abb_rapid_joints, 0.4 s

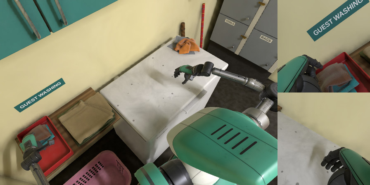R joints 53 87 -46 121 72 -50 34, 495 -302 1001, 11 14 -98, 99 12 12, 49, tips 15 15 124, 21 79 125, 4 79 125, -13 80 122, -28 82 110. L joints 53 77 -48 68 90 -29 -5, 599 600 963, 35 0 -94, -92 -18 -35, 63, tips 15 7 125, 15 -100 126, 6 -44 75, -10 -40 66, -22 -39 60. Torso joints 259. Base. Camera 5 263 1906, 50 -26 -83, -52 -85 -4
T_ROB_R: MoveAbsJ [53.3,87.0,-46.3,120.9,72.3,-49.7,34.1], vmax, fine, tool0;
T_ROB_R: g_MoveTo 49.1;
T_ROB_R: Set_thumb [14.5,14.9,124.4];
T_ROB_R: Set_index [21.0,79.0,125.3];
T_ROB_R: Set_middle [4.0,79.0,125.5];
T_ROB_R: Set_ring [-12.8,79.6,121.5];
T_ROB_R: Set_little [-28.0,81.8,109.5];
T_ROB_L: MoveAbsJ [52.6,77.1,-47.5,68.4,89.8,-29.4,-4.8], vmax, fine, tool0;
T_ROB_L: g_MoveTo 63.3;
T_ROB_L: Set_thumb [15.4,6.7,124.7];
T_ROB_L: Set_index [15.4,-99.7,125.5];
T_ROB_L: Set_middle [6.2,-43.6,74.5];
T_ROB_L: Set_ring [-9.9,-40.3,66.0];
T_ROB_L: Set_little [-21.7,-38.8,59.6];
Set_torso [259.5];
Set_base [0.0,0.0,0.0];

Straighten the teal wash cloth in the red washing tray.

T_ROB_R: g_MoveTo 49.4;
T_ROB_R: Set_thumb [14.6,15.5,124.4];
T_ROB_R: Set_index [21.0,79.2,125.3];
T_ROB_R: Set_middle [4.0,78.8,125.5];
T_ROB_R: Set_ring [-12.7,79.8,121.5];
T_ROB_R: Set_little [-28.0,81.2,109.5];
T_ROB_L: MoveAbsJ [51.2,74.6,-47.3,65.3,90.6,-24.2,-8.0], vmax, fine, tool0;
T_ROB_L: g_MoveTo 57.7;
T_ROB_L: Set_thumb [15.2,2.5,124.3];
T_ROB_L: Set_index [15.4,-95.0,125.1];
T_ROB_L: Set_middle [6.2,-43.5,73.6];
T_ROB_L: Set_ring [-9.9,-40.3,66.1];
T_ROB_L: Set_little [-21.5,-38.7,59.5];
Set_base [0.0,-0.2,0.0];
